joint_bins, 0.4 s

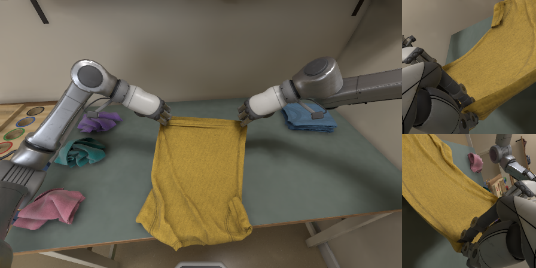R joints 102 76 -120 114 -18 23 54, 572 -156 965, 50 20 -84, -37 93 1, 0, tips 20 60 129, 28 66 138, 6 46 130, -11 51 131. L joints 41 45 -17 104 -91 82 102, 573 136 965, 50 -21 -84, 38 92 -1, 0, tips 19 -53 131, 26 -64 137, 6 -57 135, -12 -52 132. Torso joints 647. Base. Head 0 46. Camera 136 0 1347, 69 0 -72, 0 -100 0

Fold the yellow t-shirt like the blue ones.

113 109 135 101 139 124 126 0 128 128 128 128 128 128 128 128 128 128 128 128 131 118 123 101 112 119 122 0 128 128 128 128 128 128 128 128 128 128 128 128 128 128 128 128 128 128
